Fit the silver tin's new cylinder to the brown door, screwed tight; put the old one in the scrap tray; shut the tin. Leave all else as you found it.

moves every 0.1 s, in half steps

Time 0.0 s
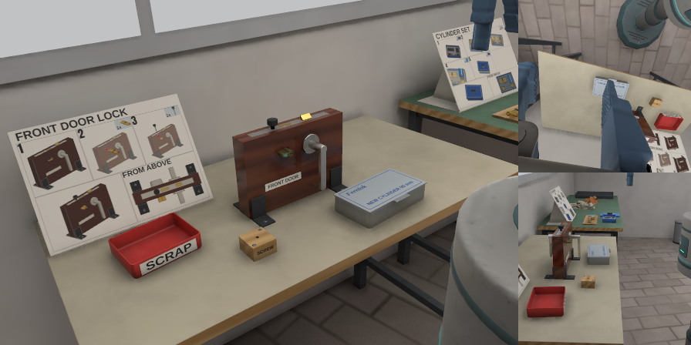C526 R604549471500600500414500448090e594436389

R498498496
R491500499500508500500
R478502505500518500495
R451510513500538500500
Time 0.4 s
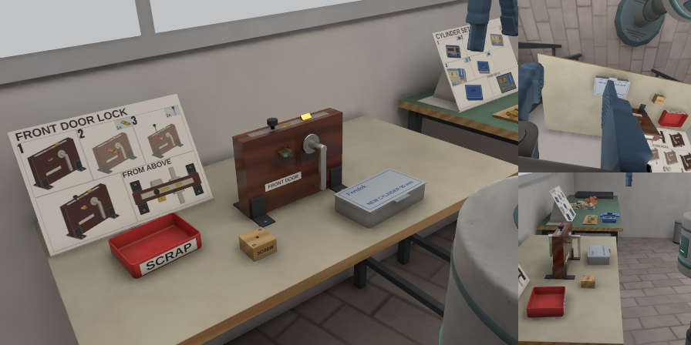C526 R602550472500600500410500456085e594437390

R425518522500560500496
R404524529502580499500
R393526533502588499495
R388526533503592501500
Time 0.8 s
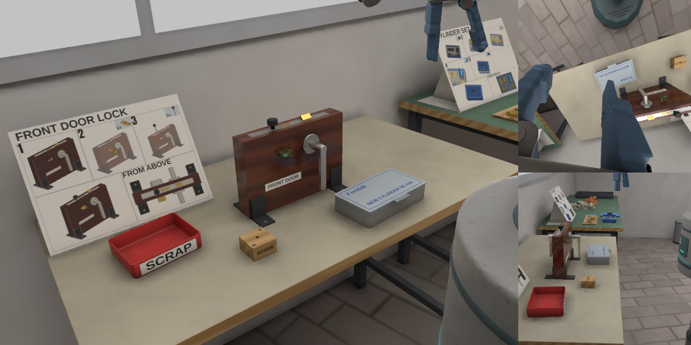C526 R582555479501600500400501510076e588440397

R388528533501594502496
R389528535503594501500
R389526535503594501496
R389526535503594501500
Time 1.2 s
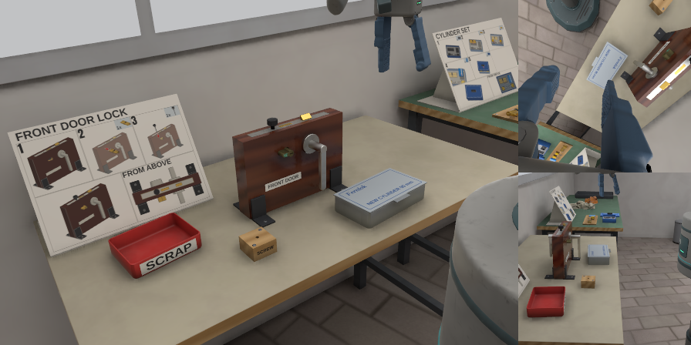C526 R560561487501600500427501569068e578446406

R388528533503594501495
R389528535502592499500
R389528535502592499496
R389528535503594501500
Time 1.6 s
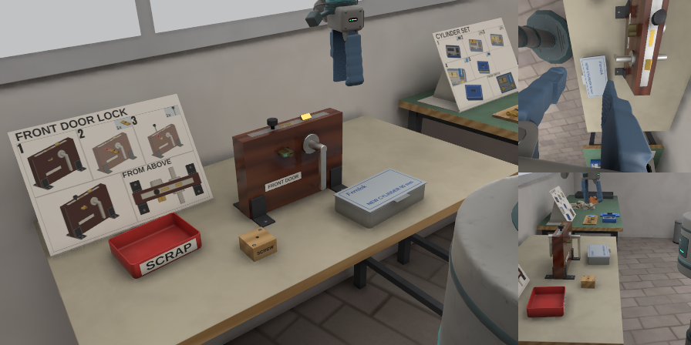C526 R537567495501600499484501599059e567455415

R388528533503594501496
R389526535503594501500
R389528535503592501497
R399532533503586501500
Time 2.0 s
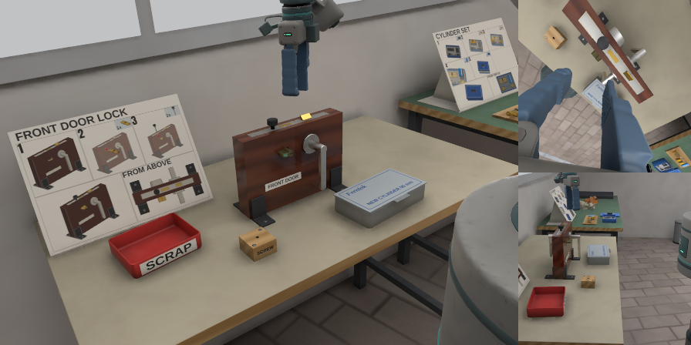C526 R515573502501600500547500588052e555469423

R412538528501574502500
R440538518501550502500
R470532506
R496518500502506499500
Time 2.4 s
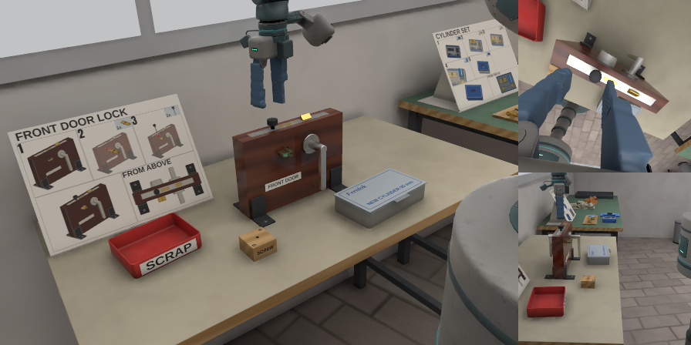C526 R504581506500600500571500571052e547481428

R503508497
hold
hold
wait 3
R503494497
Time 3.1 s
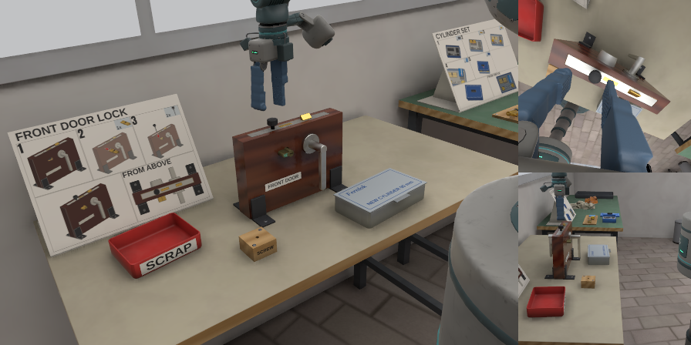C526 R504581506501600500571500570052e546481428

hold
R503494497
hold
hold
hold
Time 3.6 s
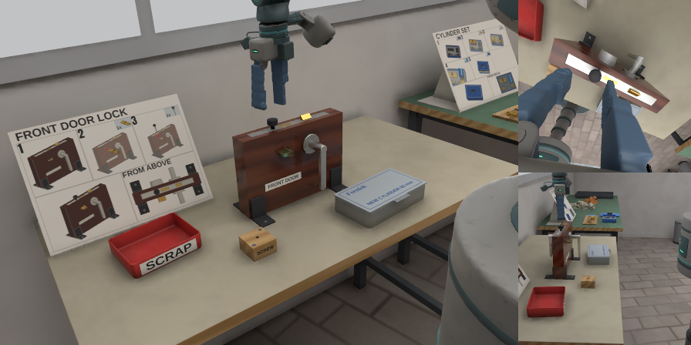C526 R505581506501600500571500570052e547481428

R498506496501500502497
R498516496501502502489
R496532495501504502500
R496542495500504500497
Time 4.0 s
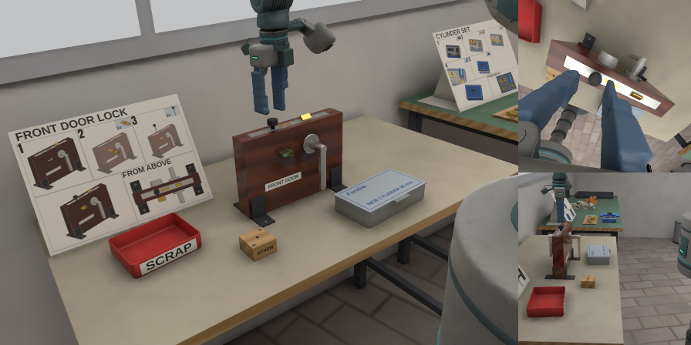C526 R504586505500600500572500569039e546482429

R495544493
R498540494500502500493
R497528493
R497518493
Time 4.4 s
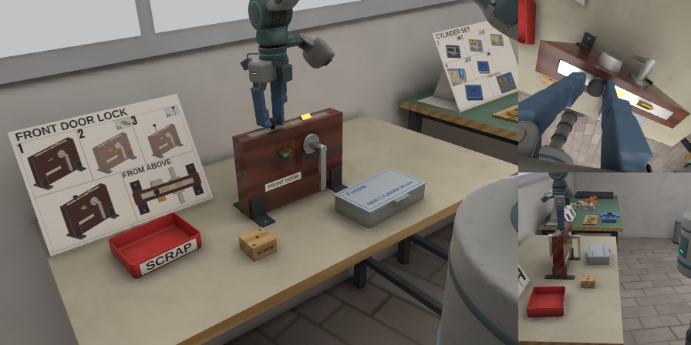C526 R503593505500600500573500568032e545486430

R498506494
hold
hold
R499498498500500500468
hold
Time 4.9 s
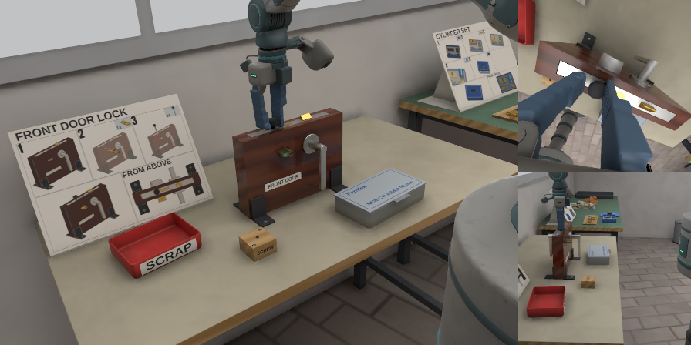C526 R503594505500600500573500568030e544487430

hold
hold
hold
hold
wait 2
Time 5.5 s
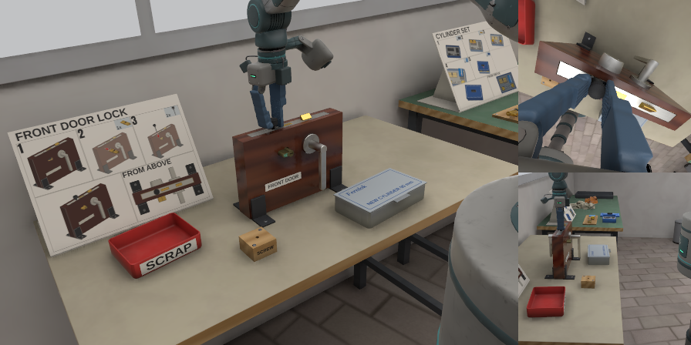C526 R503594505500600500573500568023e544487430

R497498499501450502500
R492500501499400503500
R489500500498372501500
R488500498500370500500
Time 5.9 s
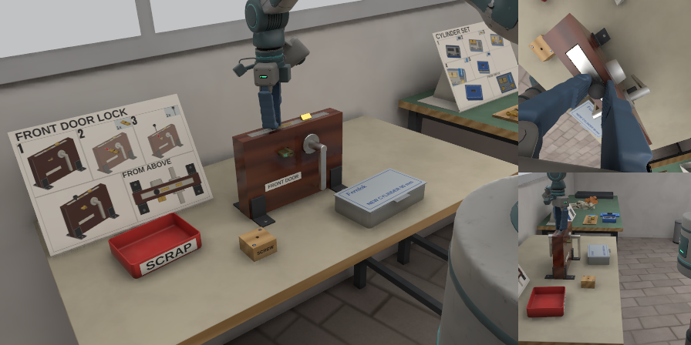C526 R501594505500600500516500599023e544488431

R490500496501370502500
R489500494501372502500
R492500490501372502500
R493500488499372503500
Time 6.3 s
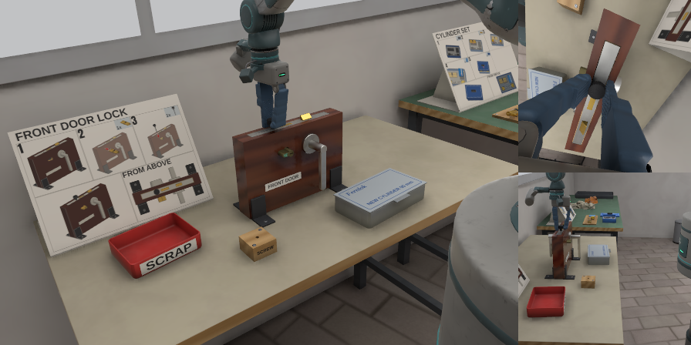C526 R499594505500600500432500573023e542489430

R495500487499372503500
R496500484499374503500
R500500485499374503500
R502500484498372501500
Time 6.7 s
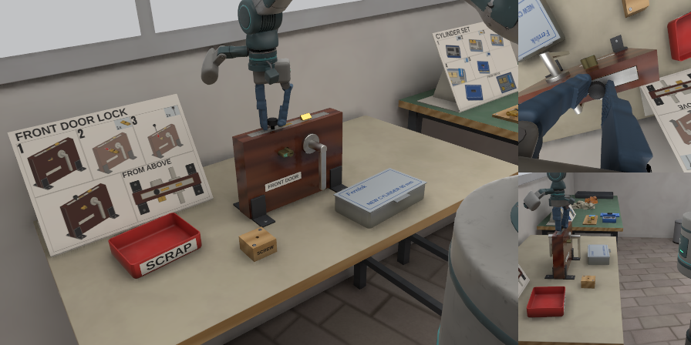C526 R498594503500600501400500505023e542487429

R505500485498372501500
R507498486498372501500
R510500487498372501500
R511500489498372501500
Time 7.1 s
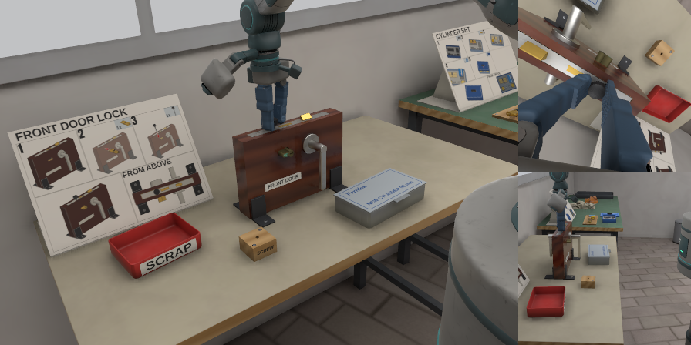C526 R499594500499600501443500418023e542485428

R514498492498372501500
R513498495498372501500
R514498498500372500500
R513500501499372498500
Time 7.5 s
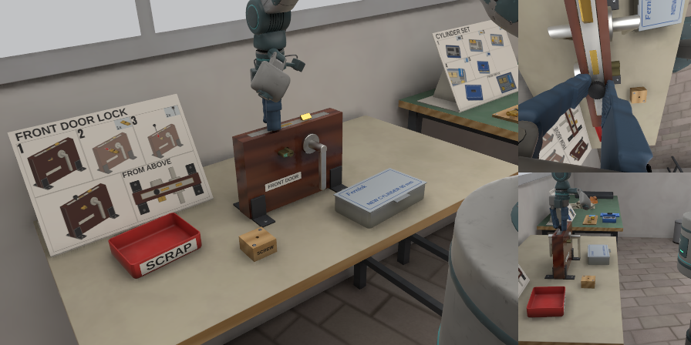C526 R501594500498600501529501404023e544483428

R512498504499372498500
R510498504500372500500
R509498507502372499500
R506498508502372499500
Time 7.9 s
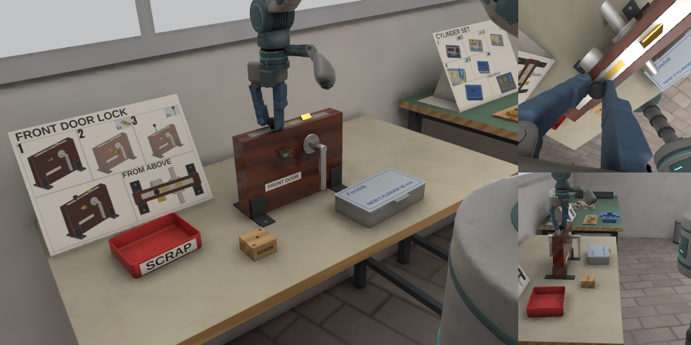C526 R503594501499600499593501463023e545483429

R504498509502372499500
R501500508502380499500
R500500504502422499500
R500500500502468499500
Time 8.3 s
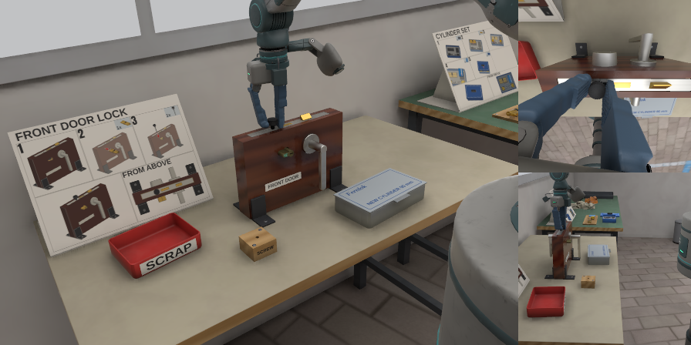C526 R503594503500600499595501530023e545486430

hold
hold
R501500497502500499510
R501500497502500499508
hold
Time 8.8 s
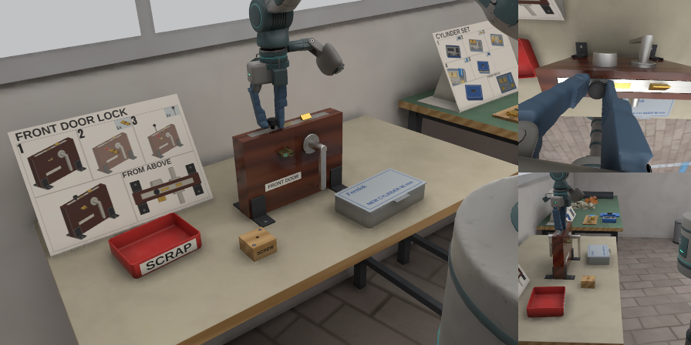C526 R504594503500600500595500531031e545486430

hold
R500496496501510502500
R503496492501550502500
R507496486500596500500
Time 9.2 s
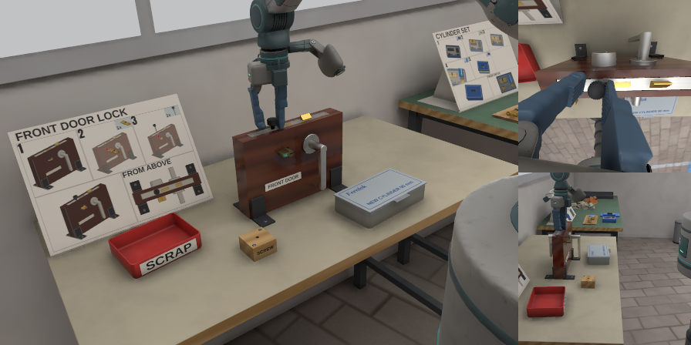C526 R504594503499600500598501518031e545485429

R504496483499622498500
R499496481500628500500
R493498483500630500500
R491498484500630500500
